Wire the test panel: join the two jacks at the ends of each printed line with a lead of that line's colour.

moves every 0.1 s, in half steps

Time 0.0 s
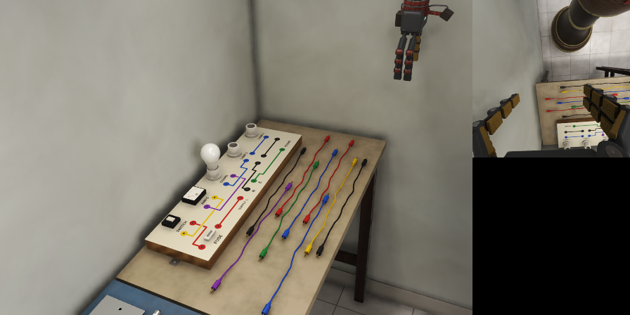C533 R611641560500600499451499413132e642493498

R502496496500500500460
R496496495500506500460
R490496493500518500460
R481496490500532500500
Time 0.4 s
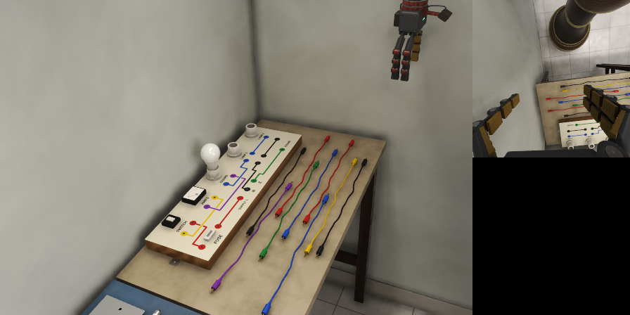C533 R609641559501600499444499417132e641493497

R474498486502546501500
R468498483502554501500
R467500482499558502460
R466500484499558502460
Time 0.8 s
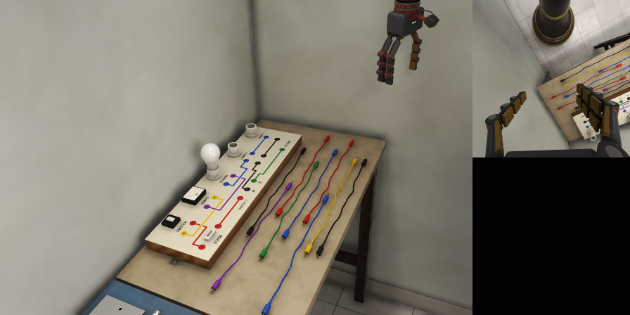C533 R603642556500600499417500445105e639494496

R466504484499558502460
R466506484502558501460
R467508482502560501460
R467510482500560500460
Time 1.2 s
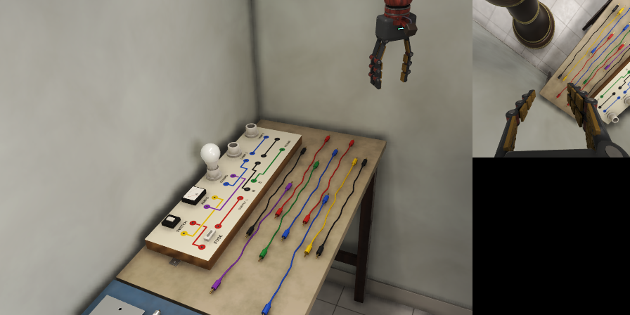C533 R596644553500600500401500484068e635495496

R466514484499560502460
R467516485499558502462
R467518485502558501500
R468520483502556501500
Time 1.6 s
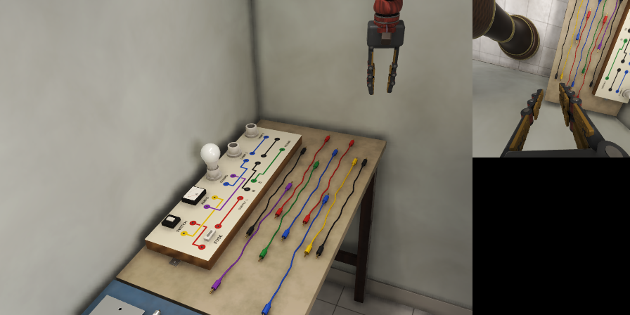C533 R589648551501600500403501525032e630497497

R472518485499550502500
R477512488499540502500
R486508492500528500500
R492504494502516501500
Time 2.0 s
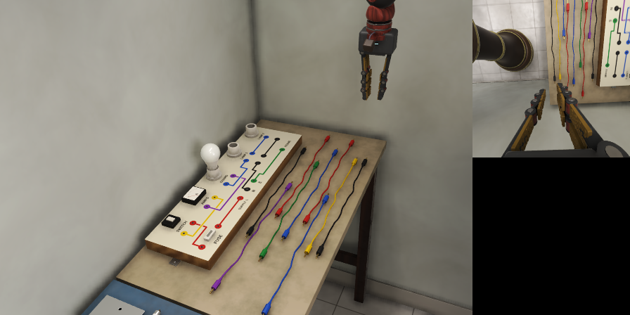C533 R584651549501600500413501549026e626500497

hold
hold
hold
hold
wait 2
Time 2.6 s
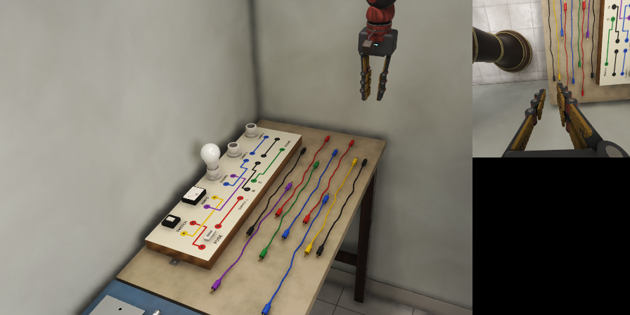C533 R584651549500600500413500550026e626500497

R502496496
R503494495
hold
hold
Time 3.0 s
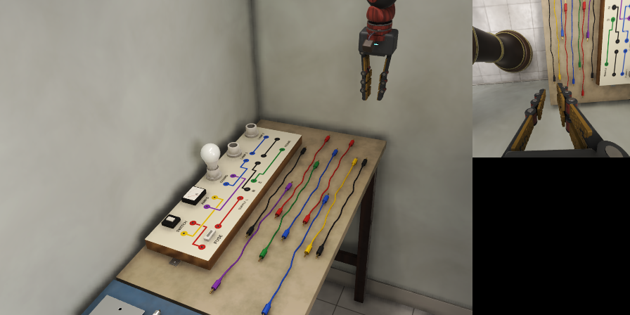C533 R584651548500600500413500550026e626499497

hold
hold
B505500501
B513501502
B521501504
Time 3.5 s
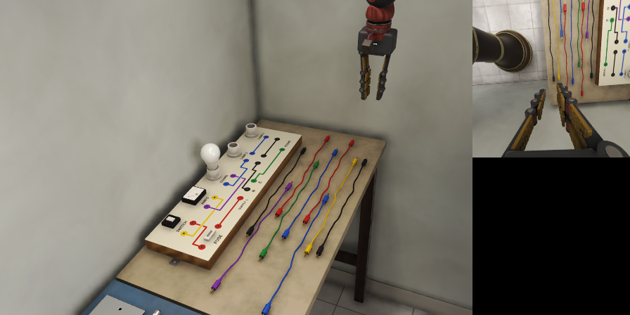C533 R583650549500600501413499549026e624500498

B527501505
B532501506
B535502507
B535502507
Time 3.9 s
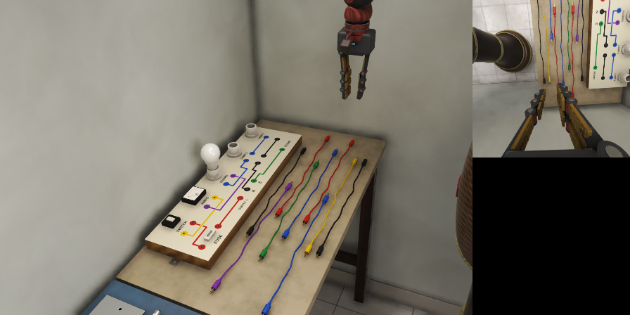C533 R569651554500600500412500548026e612500503

B533502506
B528501505
B520501504
B512500502
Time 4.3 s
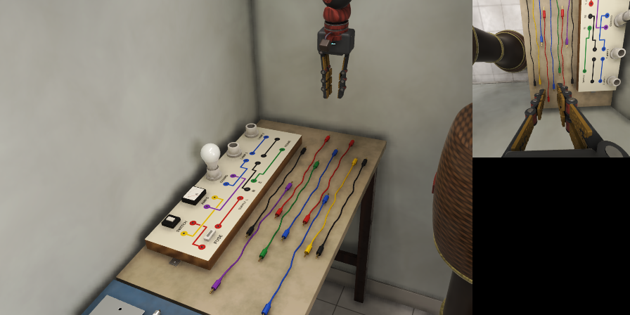C533 R557651557500600500411500547026e602499506

hold
hold
hold
hold
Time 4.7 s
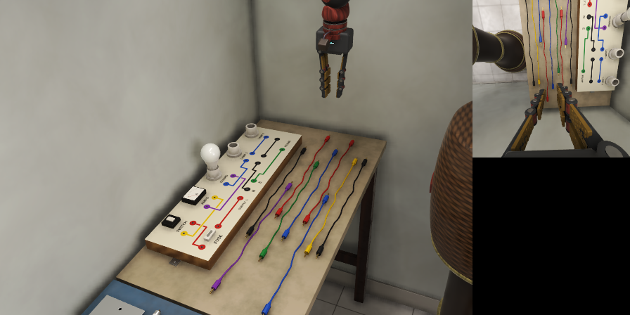C533 R557650557500600500411500547026e601499507

hold
hold
hold
hold
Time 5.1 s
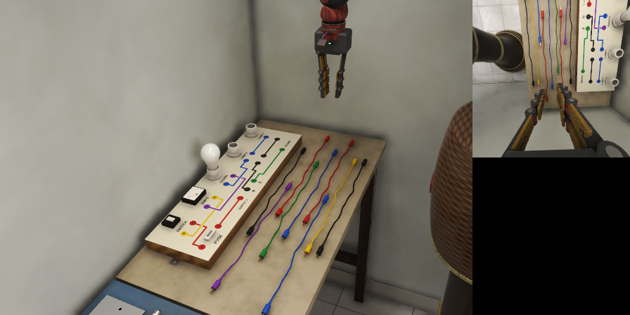C533 R556651557500600500411500546026e600500507

hold
R503516502
R504538509503500499500
R509568517504500498500
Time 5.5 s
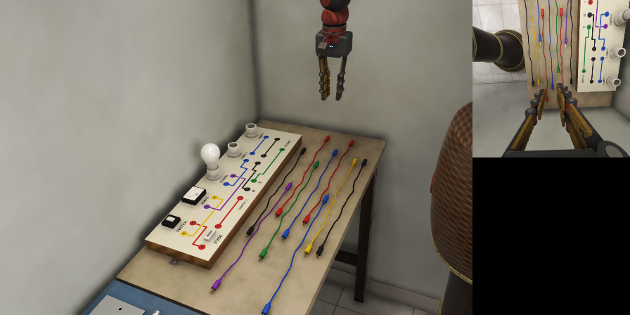C533 R557654558500600501411500547026e599502509

R509582524505500499500
R514596524504500498500
R515598525505500499500
R515598522505500499500
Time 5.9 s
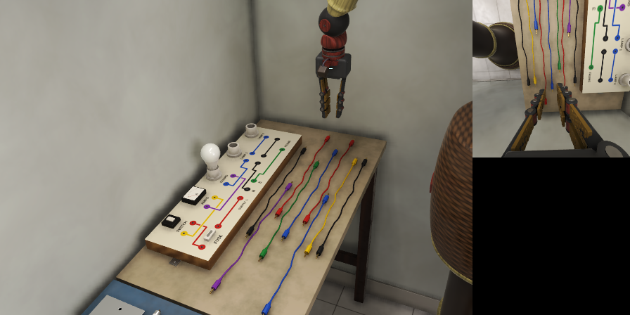C533 R559673564502600503411501546026e593514519

R515598522507500500500
R512598523508500498500
R513598521
R509588519505500499500
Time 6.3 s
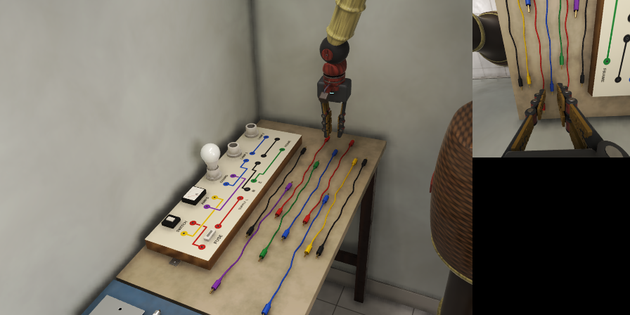C533 R561694569504600507411500547026e588530528

R511576518505500499500
R508554514
R505534507504500500500
R503514502
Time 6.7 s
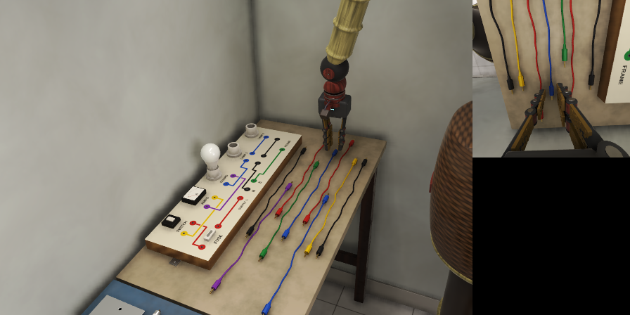C533 R562707572505600509412500547026e585541533

hold
R501498498
hold
hold
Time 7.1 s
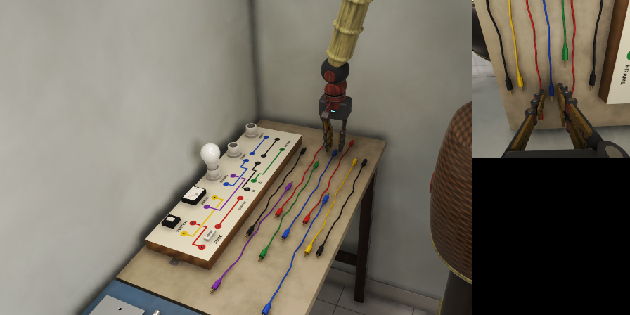C533 R563708572505599509411500547026e585542533

R500498500
R502502501
R502506501
R503508499
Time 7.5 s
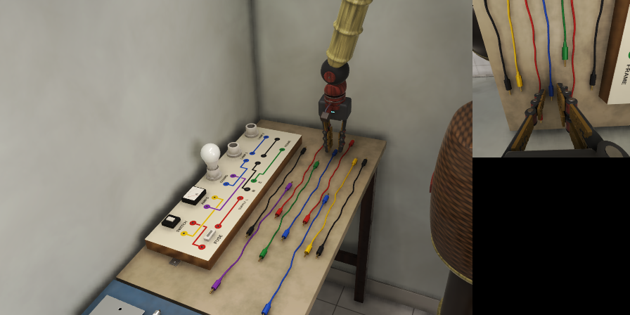C533 R563709573505599509412500547026e585543533

R501508498
R501508498
R501508498
R501508498
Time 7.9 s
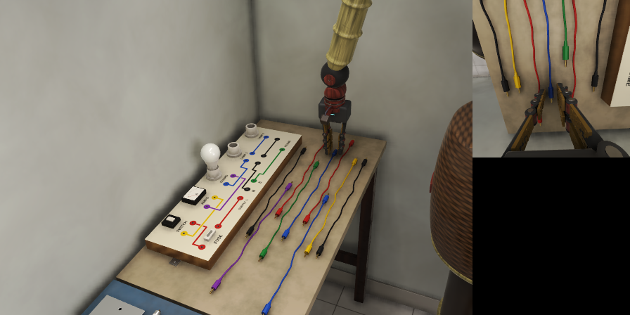C533 R563711573505599509411500547026e585545534

R501510498
R501510498
R502508497
R502496497
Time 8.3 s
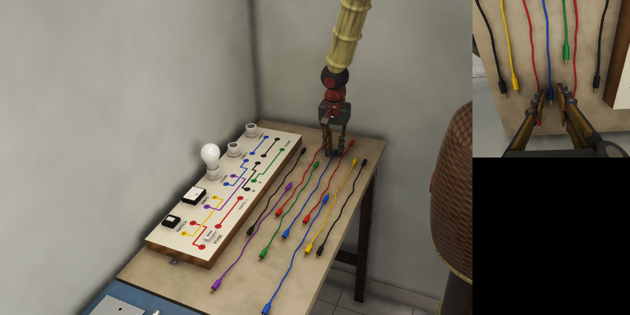C533 R562713573504599510411499546026e585547535

hold
hold
hold
hold
hold
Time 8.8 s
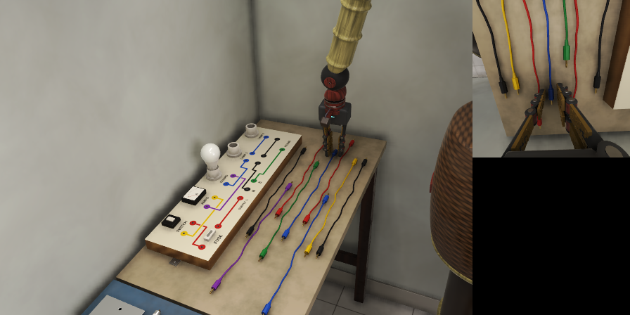C533 R563713573505599509412500547026e585547535

R501496498500500500474
hold
hold
hold
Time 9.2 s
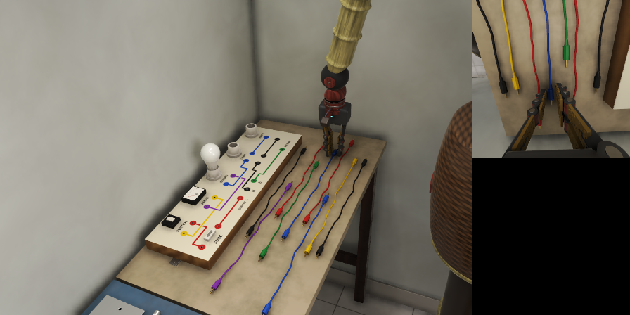C533 R563713573505599509411500547017e585547535

hold
hold
hold
hold
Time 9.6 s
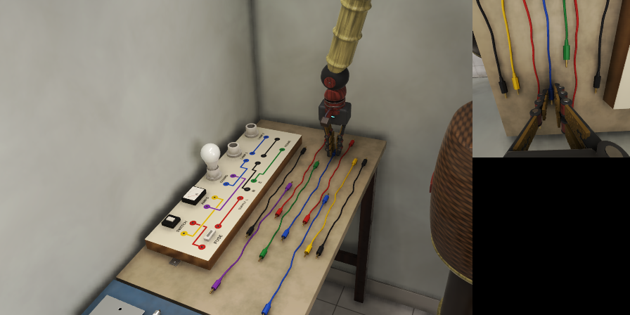C533 R563713573505599509412500547012e585547535

hold
hold
R499474497500502500500
R496450495497504501500
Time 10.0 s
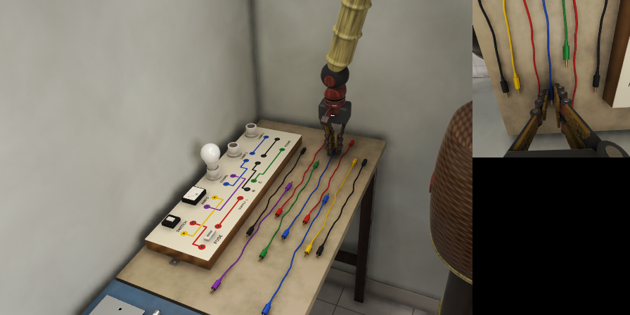C533 R562710573504599509412500547012e585546534

R483432490489516507500
R469430482479530513500
R455438478472542521500
R448452474469546526500
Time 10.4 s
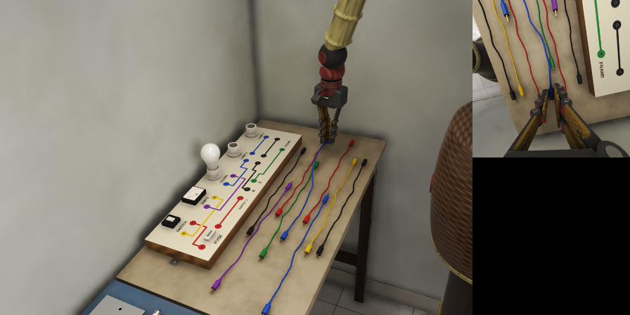C533 R556698569495600495424500566012e588536534

R445464470468548530500
R445468470471548534500
R448472470476548537500
R453478470480548539500
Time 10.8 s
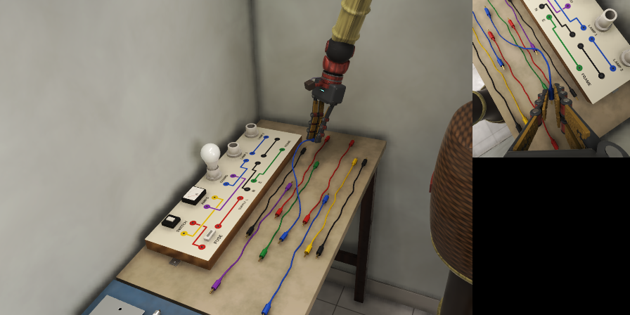C533 R545693564470594483450500587012e593534535

R454482471480548542500
R455486469484546544500
R458492469486544548500
R460496470491544548500
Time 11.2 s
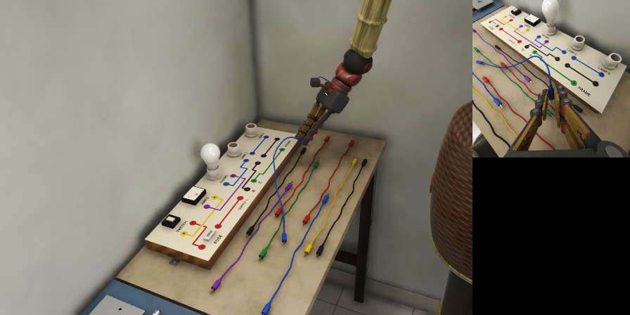C533 R535691558439578487479500598012e599538532

R463500472494542550500
R467504474498542552500
R466510475501540554500
R462512478505540554500
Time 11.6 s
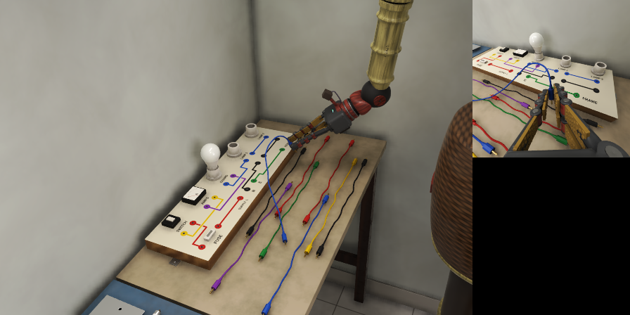C533 R528692553415552507508500600012e601552529

R447516483509538552500
R432518490512538551500
R411516506512530544500
R398514519510522534500
